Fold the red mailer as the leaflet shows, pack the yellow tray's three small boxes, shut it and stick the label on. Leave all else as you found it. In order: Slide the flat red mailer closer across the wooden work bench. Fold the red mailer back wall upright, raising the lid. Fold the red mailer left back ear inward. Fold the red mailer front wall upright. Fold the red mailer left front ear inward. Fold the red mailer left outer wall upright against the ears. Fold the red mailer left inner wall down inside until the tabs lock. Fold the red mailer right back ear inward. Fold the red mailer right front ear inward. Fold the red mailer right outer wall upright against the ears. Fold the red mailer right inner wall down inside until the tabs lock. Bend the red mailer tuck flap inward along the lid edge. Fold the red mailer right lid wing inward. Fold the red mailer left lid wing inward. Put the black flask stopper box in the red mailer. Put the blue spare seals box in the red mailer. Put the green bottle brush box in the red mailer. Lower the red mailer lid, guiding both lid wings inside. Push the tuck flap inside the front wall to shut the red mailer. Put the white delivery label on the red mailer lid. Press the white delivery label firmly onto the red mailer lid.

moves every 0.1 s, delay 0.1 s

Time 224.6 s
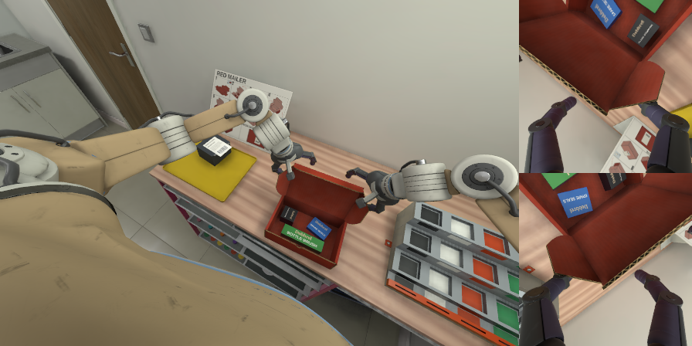C552 R577627331496588547454456577089t500447646i500553647e602568248 L532627354541588525410544494090t500554646i500447647e451574330 E531553

R479505489503498496500 L504505476504502501500
R482506483506495497500 L498506475506505497500
R485506478509493498500 L492506475507507494500
R487506476511492499500 L489506474507507492500t500499501
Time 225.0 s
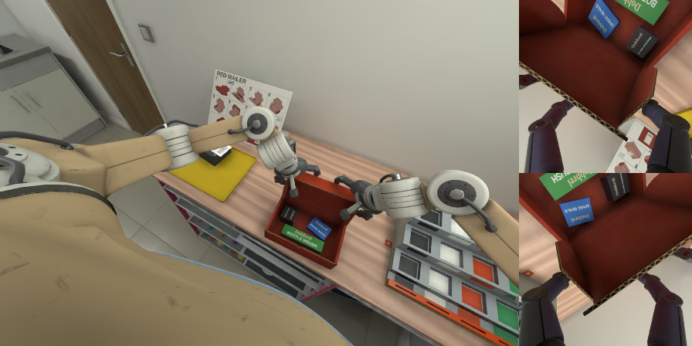C552 R567630327500585552447456572091t500445646i500553647e600573247 L534630344542585531410544501091t500555646i500447647e452577327 E531553

R488506475512492499500 L488506475507508491500t500498501
R488507475512491499500t500502501 L487506475507509491500
R488508476511491499500 L487507476507509491500
R489509476510491499500 L488508477507509492500t500497500
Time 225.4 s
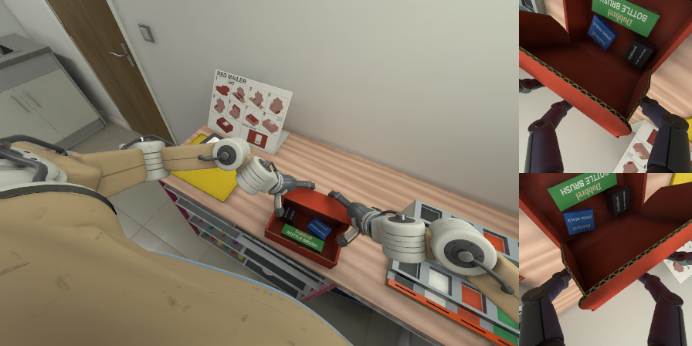C552 R563633319496577563439448560092t500445646i500553647e607580234 L530633336553578533416552514091t500555646i500447647e436583324 E531553

R490511478509491498500t500503500 L489510479508509494500
R491513479509491496500 L489513480509509495500t500497500
R492515481508491495500 L490515482509509497500t500497500
R492518481507490494500t500503500i500499500e502505487 L490518483509509498500
